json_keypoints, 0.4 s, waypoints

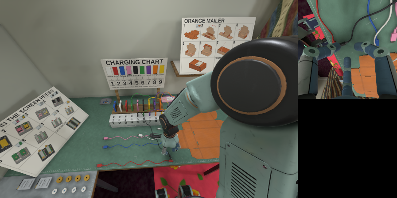R 267 59 58, -15 -8 -99, 69 -72 -5, 33, tips 0 -25 146, 21 12 147, -21 12 147. Base. Camera 55 201 695, 70 -8 -71, -12 -99 0
{"arm": {"points": [285.0, 68.7, 175.9, 248.8, 78.5, 58.8, 285.4, 40.0, 56.3], "thumb": [0.0, -24.9, 146.2], "index": [21.4, 12.3, 146.8], "middle": [-20.9, 12.2, 146.5]}, "base": [0.0, 0.0, 0.000]}

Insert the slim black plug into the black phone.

{"arm": {"points": [288.3, 61.6, 170.3, 258.1, 87.1, 53.8, 257.8, 33.3, 54.6], "thumb": [0.0, -25.5, 145.9], "index": [21.2, 12.7, 146.7], "middle": [-21.2, 12.6, 146.3]}}
